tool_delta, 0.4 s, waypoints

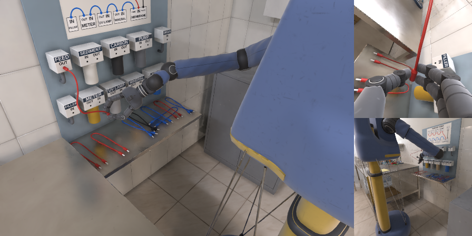R -293 646 938, -81 55 -21, -59 -68 43, 7, tips 0 -15 176, 15 15 178, -15 15 179. Base. Camera 1644, 3 57 82, 100 -4 0

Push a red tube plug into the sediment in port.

R532567443527500449493t500515493i500489496m500486495 B500500500
